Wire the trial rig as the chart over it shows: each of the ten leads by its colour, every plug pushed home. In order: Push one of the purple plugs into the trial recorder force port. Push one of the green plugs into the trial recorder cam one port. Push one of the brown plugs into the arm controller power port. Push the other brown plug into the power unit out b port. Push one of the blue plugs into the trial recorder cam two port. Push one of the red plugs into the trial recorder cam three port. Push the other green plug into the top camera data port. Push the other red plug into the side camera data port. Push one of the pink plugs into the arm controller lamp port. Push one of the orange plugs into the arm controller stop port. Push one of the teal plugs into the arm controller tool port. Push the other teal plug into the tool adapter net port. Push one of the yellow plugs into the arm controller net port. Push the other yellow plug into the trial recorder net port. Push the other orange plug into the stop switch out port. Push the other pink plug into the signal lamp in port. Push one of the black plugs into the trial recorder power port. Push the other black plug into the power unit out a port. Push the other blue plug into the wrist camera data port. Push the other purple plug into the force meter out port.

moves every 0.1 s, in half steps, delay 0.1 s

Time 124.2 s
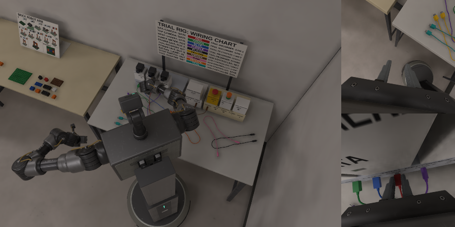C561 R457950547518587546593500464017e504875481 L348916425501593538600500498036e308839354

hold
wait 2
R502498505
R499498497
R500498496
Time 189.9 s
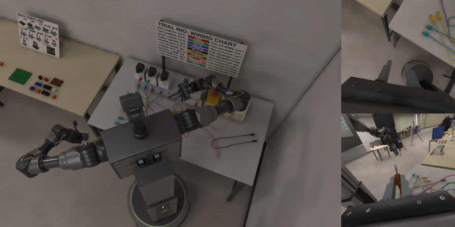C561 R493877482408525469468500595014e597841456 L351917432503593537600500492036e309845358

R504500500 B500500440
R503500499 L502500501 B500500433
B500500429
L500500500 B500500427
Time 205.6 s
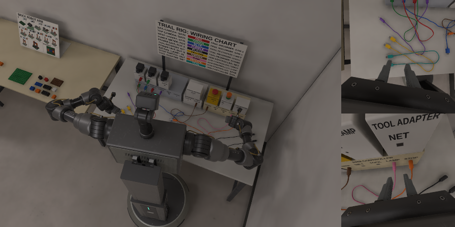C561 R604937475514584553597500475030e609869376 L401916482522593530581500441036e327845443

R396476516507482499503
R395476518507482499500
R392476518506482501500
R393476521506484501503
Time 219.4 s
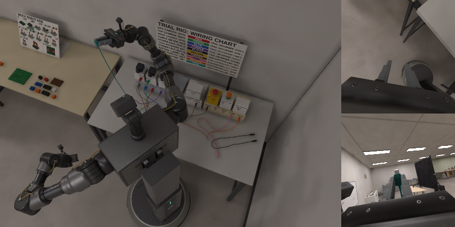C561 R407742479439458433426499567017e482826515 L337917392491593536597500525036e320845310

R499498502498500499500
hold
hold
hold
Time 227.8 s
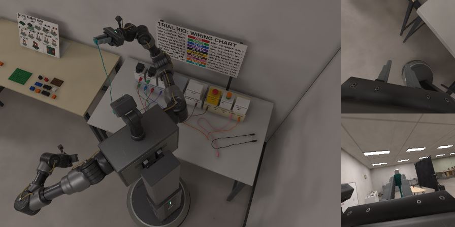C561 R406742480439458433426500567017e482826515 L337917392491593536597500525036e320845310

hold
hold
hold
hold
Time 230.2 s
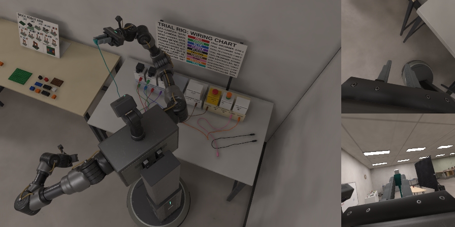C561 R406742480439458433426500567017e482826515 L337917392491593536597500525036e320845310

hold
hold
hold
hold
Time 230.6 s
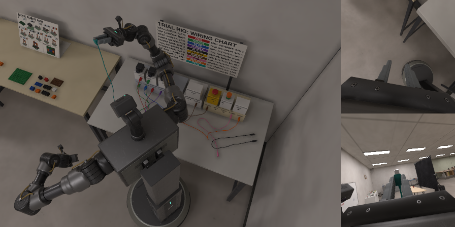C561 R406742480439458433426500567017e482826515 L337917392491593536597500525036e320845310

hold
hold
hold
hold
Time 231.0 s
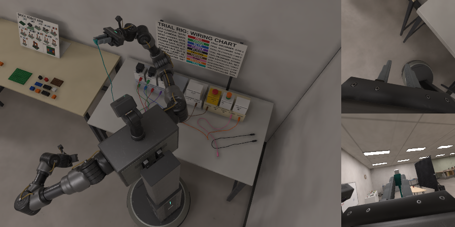C561 R406742480439458433426500567017e482826515 L337917392491593536597500525036e320845310

hold
hold
hold
hold
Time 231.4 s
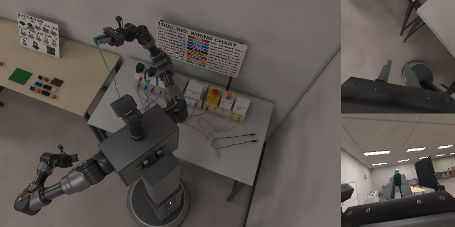C561 R406742480439458433426500567017e482826515 L337917392491593536597500525036e320845310

hold
hold
hold
hold
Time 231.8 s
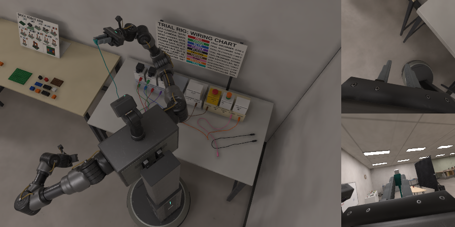C561 R406742480439458433426500567017e482826515 L337917392491593536597500525036e320845310

hold
hold
hold
hold
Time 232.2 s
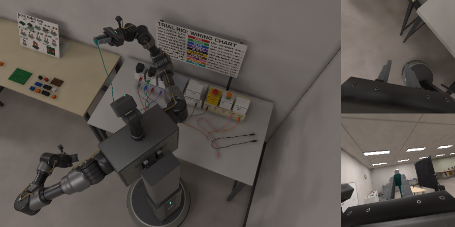C561 R406742480439458433426500567017e482826515 L337917392491593536597500525036e320845310

hold
hold
hold
hold
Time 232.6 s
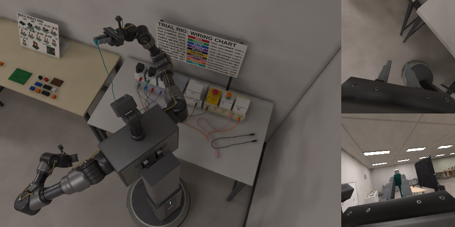C561 R406742480439458433426500567017e482826515 L337917392491593536597500525036e320845310

hold
hold
hold
hold
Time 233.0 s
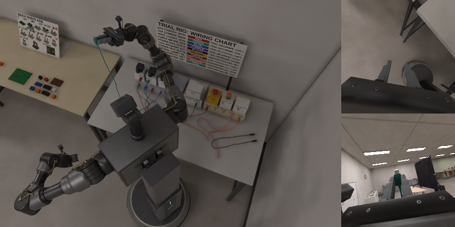C561 R406742480439458433426500567017e482826515 L337917392491593536597500525036e320845310

hold
hold
hold
hold
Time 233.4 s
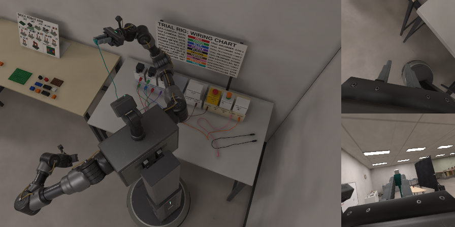C561 R406742480439458433426500567017e482826515 L337917392491593536597500525036e320845310

hold
hold
hold
hold
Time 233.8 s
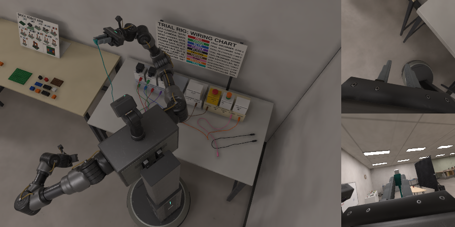C561 R406742480439458433426500567017e482826515 L337917392491593536597500525036e320845310

hold
hold
hold
hold
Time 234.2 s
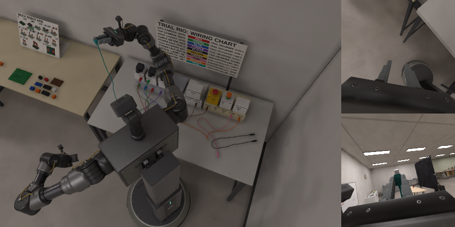C561 R406742480439458433426500567017e482826515 L337917392491593536597500525036e320845310

hold
B500500497
B500500487
B500500473
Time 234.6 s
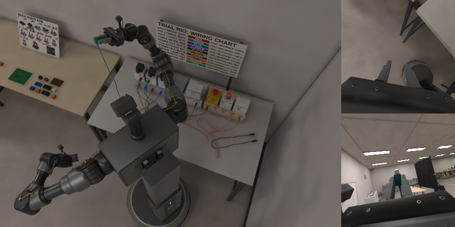C561 R407742480438458434427500568017e482826515 L337917392491593536597500524036e320845310

R505500503 B500500459
R509500505 L504498505 B500500448
L504498505 B500500440
B500500432
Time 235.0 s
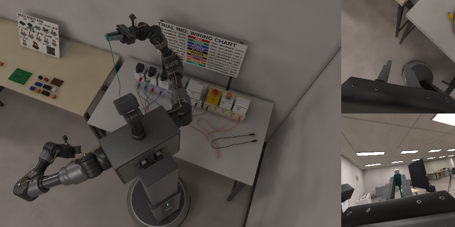C561 R423742487430458442436500577017e499826512 L341917410496593537599500511036e314845327

L500500500 B500500428
B500500426
B500500426
R503500499 B500500430
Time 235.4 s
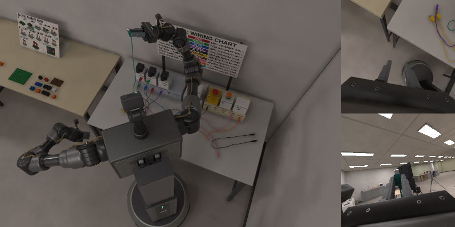C561 R450742493419458459455500589017e529826501 L353917436504593537599500489036e309845361

B500500436
B500500445
B500500454
R495498497 B500500466
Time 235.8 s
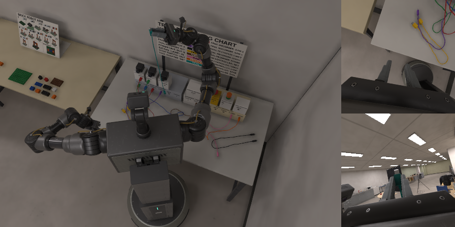C561 R474742494413458475472500596017e554826486 L368916456511593535596500470036e311845392

B500500479
R494498499 L496500498
B500500499
B500500499
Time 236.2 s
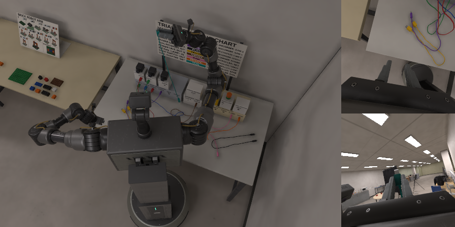C561 R480742493412458480477500597017e562826479 L373917461513593535594500465036e312845403

R498500499 B500500496
L501500498 B500500494
B500500492
B500500491
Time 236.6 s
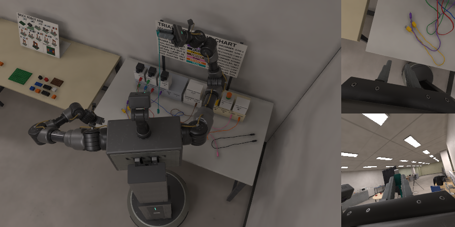C561 R482742493411458481479500598017e564826478 L374917462514593535593500464036e313845405

B500500490
B500500488
B500500487
B500500486
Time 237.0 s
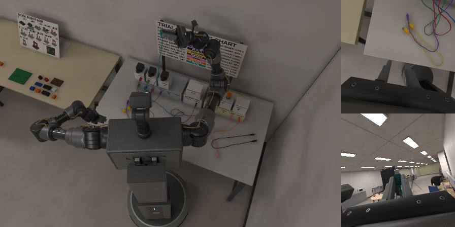C561 R486742492411458484483500598017e567826474 L377917465515593534592500461036e314845411

B500500485
B500500484
B500500484
B500500484
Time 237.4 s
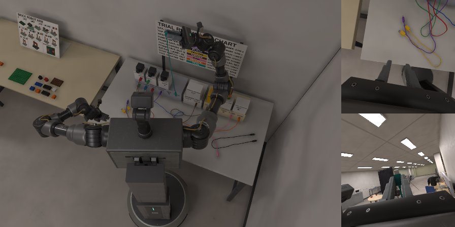C561 R492742491410458489487500599017e572826469 L382917469516593533590500456036e316845418

B500500483
B500500482
B500500482
B500500483
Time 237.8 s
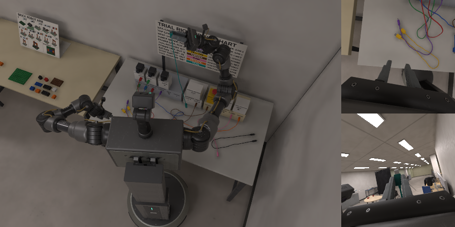C561 R498742490410458493492500600017e576826465 L387917473518593533588500452036e319845424

B500500484
B500500484
B500500484
B500500485
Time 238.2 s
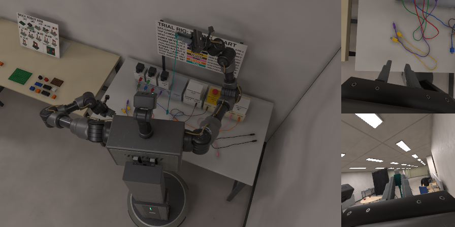C561 R504742488409458497497500600017e581826459 L392917477520593532585500448036e322845431

B500500486
B500500488
B500500489
B500500490
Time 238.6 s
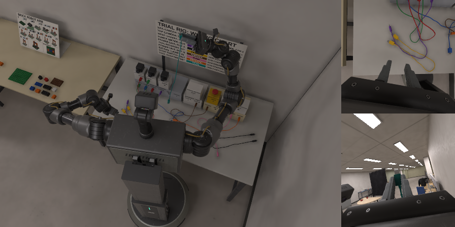C561 R509742486409458501501500600017e585826454 L397917480521593531583500444036e324845437

B500500491
B500500493
B500500494
B500500496
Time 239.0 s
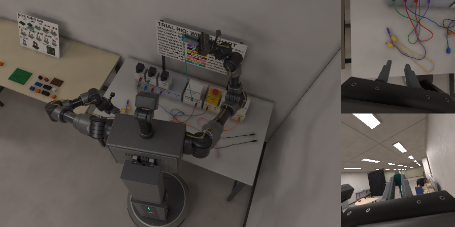C561 R512742485409458504504500600017e587826450 L400917481522593530581500442036e327845442

hold
hold
B500500499
hold
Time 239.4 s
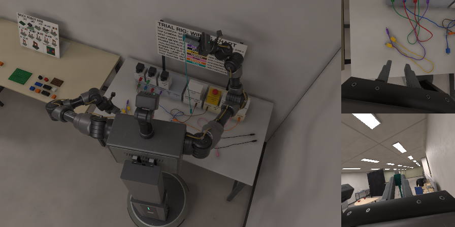C561 R512742485409458504504500600017e588826449 L400917482522593530581500442036e327845442

B500500498
B500500498
B500500497
B500500496
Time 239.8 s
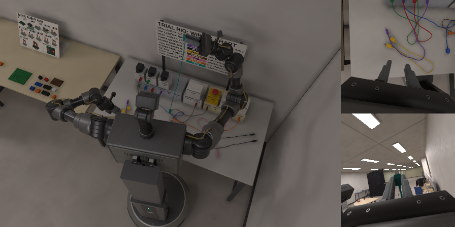C561 R513742485410458504505500600017e588826449 L401917482522593530581500441036e327845443

B500500495
B500500495
B500500494
B500500494
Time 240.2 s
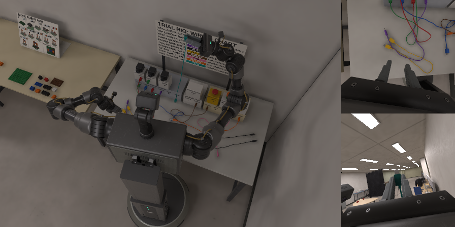C561 R515742484410458506506500600017e589826447 L402917483522593530580500440036e328845445

B500500494
B500500493
B500500492
B500500492
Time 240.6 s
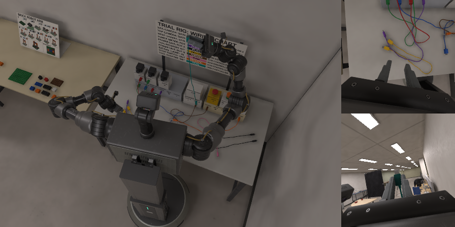C561 R517742483410458508508500600017e591826445 L405917484523593529579500438036e330845447

B500500492
B500500492
B500500492
B500500492
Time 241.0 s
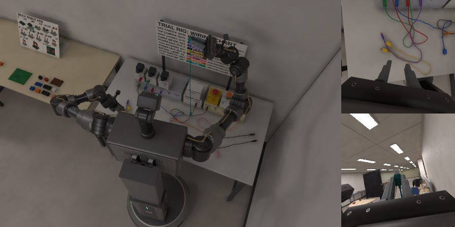C561 R520742481410458510511500599017e593826442 L408917486524593529577500436036e332845451

B500500491
B500500491
B500500491
B500500491
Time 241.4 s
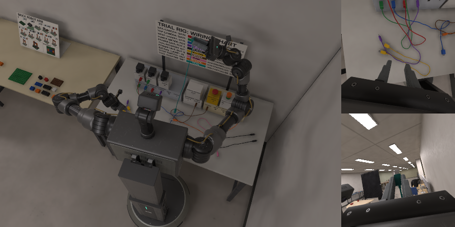C561 R523742480410458512513500599017e594826438 L411917487524593528576500434036e334845454

B500500491
B500500492
B500500492
B500500492
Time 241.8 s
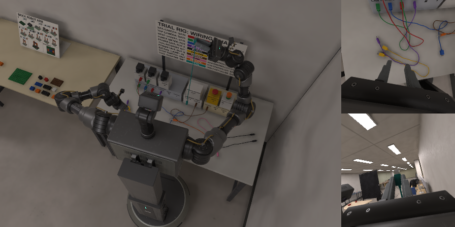C561 R526742478411458515516500599017e596826435 L414917489525593527574500432036e336845458

B500500492
B500500493
B500500493
B500500493
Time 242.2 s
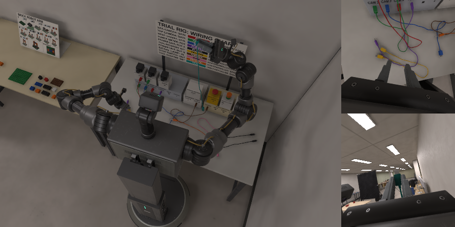C561 R529742477411458517519500598017e598826431 L417917490526593527572500431036e339845461

B500500494
B500500494
B500500495
B500500495
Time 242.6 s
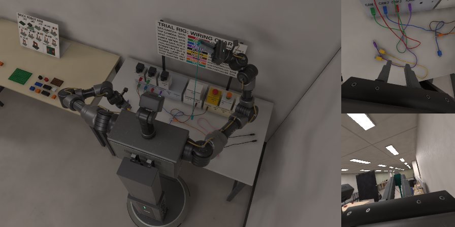C561 R530742476411458518520500598017e599826429 L419917491526593526571500429036e340845463

B500500496
B500500497
B500500498
B500500498
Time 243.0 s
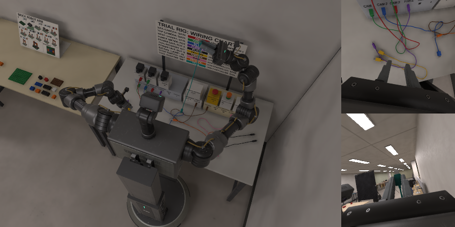C561 R532742475412458519521500598017e600826427 L421917491527593526570500429036e342845465

hold
B500500499
hold
hold
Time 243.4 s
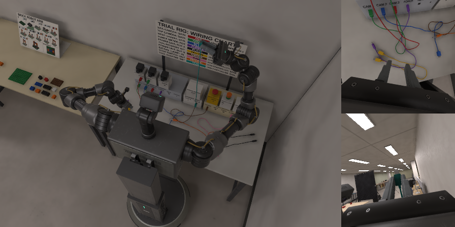C561 R532742475412458520522500598017e600826427 L421917491527593526570500428036e342845465

hold
hold
hold
R493514487499502493500
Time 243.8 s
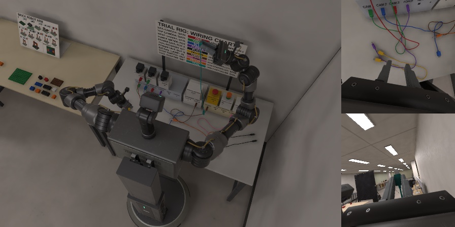C561 R532742475412458520522500598017e600826427 L421917491527593526570500428036e342845465

R485534473497504485500
R468558458494506474500
R454576450491506466500
R451586448491508463500
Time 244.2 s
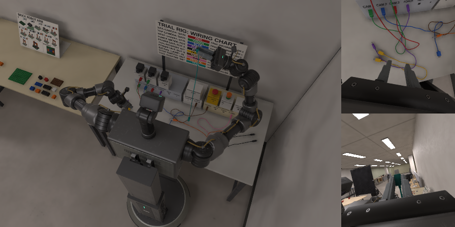C561 R527750469408470524525500597017e603827423 L421917491527593526570500428036e342845465

R454592450489508462500
R462594452489508462500
R470598454489510462500
R478600461489510462500
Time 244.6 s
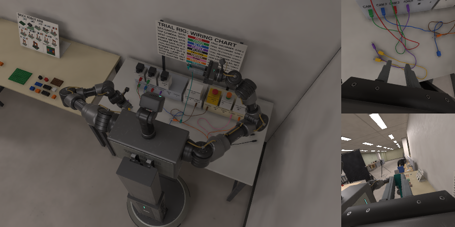C561 R518769459405497531531500595017e610825415 L421917491527593526570500428036e342845465

R482604465486510463500
R489608474485512465500
R496614482485514465500
R511618492485516465500
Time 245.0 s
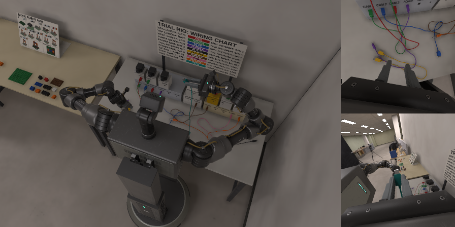C561 R515791453411524538539500592017e614822409 L421917491527593526570500428036e342845465

R527616496484516466500
R547612498484516471500
R562606495485516473500
R572600494487514474500e527506433
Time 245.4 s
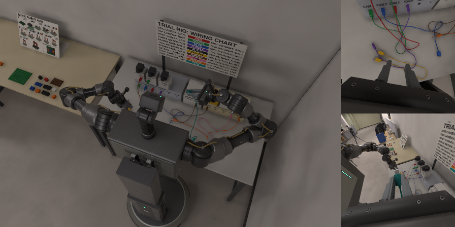C561 R522815452423547544550500587017e617821402 L421917491527593526570500428036e342845465

R578594495486514476500e529496427
R582592497486516479500e524500431
R583590498487516482500e519510433
R584588500487516482500e517500432
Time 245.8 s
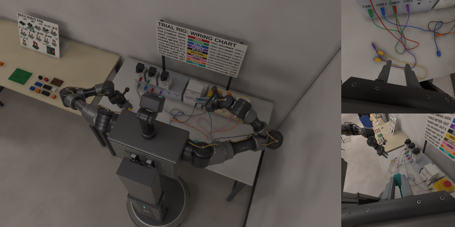C561 R540837451438563546560500580017e624823385 L421917491527593526570500428036e342845465

R583590502486518483500e513500439
R579592502488520484500
R575594504487522486500
R568596510488522489500
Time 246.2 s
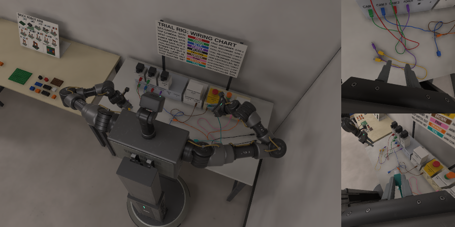C561 R555853451450573547569500573017e625824376 L421917491527593526570500428036e342845465

R559600514490524490500
R547606519491528491500
R539608521493534492500
R530606523494536494500
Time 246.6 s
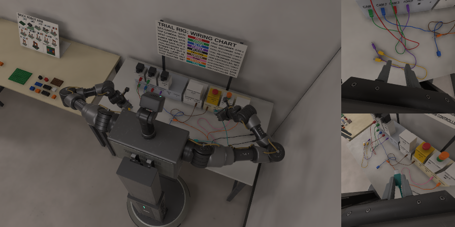C561 R567878455465580550582500557017e624834371 L421917491527593526570500428036e342845465

R528604524495540497500
R526598523495540497500
R523594521496540498500
R522588523496540498500
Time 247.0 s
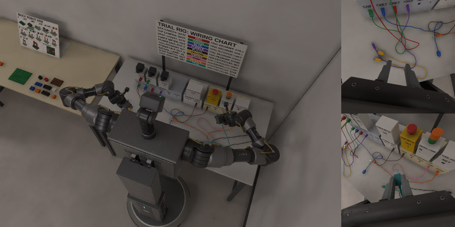C561 R572896459479582553593501536017e622842372 L421917491527593526570500428036e342845465

R521588525496542498500
R521588528496542498500
R522590530498542499500
R522594535498542499500
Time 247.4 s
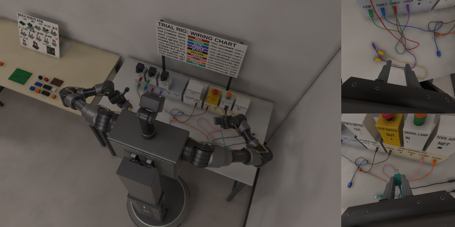C561 R577915464496584554600500508017e617853374 L421917491527593526570500428036e342845465

R522596539497540501500
R523596545497538501500
R524596552497534501500
R525590564497528501500
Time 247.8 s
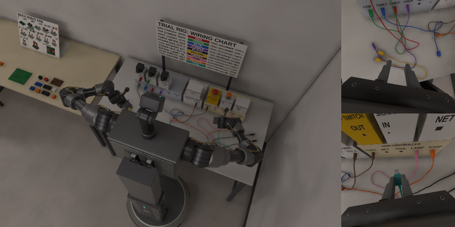C561 R583935471510586551598500481017e609866379 L421917491527593526570500428036e342845465

R525580571497524501500
R524554565500520500500
R519530553502514501500
R512510541502508501500
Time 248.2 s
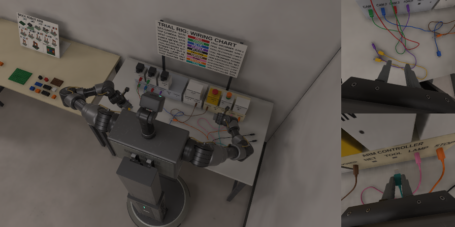C561 R588950484517587546594500466017e599874390 L421917491527593526570500428036e342845465

R507498529
R503496515
hold
hold
